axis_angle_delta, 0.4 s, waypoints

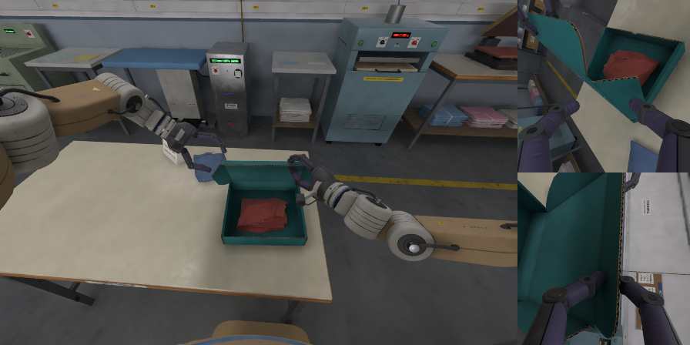R 508 -64 299, 80 57 -17, 18 5 98, 0, tips 0 -6 145, 0 8 145. L 546 169 273, 1 -73 -69, -45 61 -65, 62, tips 0 40 146, 0 -39 147. Base. Camera 99 5 676, 70 4 -71, 6 -100 0

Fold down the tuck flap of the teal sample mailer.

right position: -1.9 -0.2 0.1; rotation: -0.12 0.93 -0.35 4.7; thumb: 0.0 1.8 -1.0; index: 0.0 -3.5 -2.6
left position: 0.4 -0.1 0.0; rotation: 0.37 0.07 0.93 1.2; gripper: 6.2; thumb: 0.0 0.0 0.0; index: 0.0 0.0 0.0
base: 0.0 -0.1 0.0
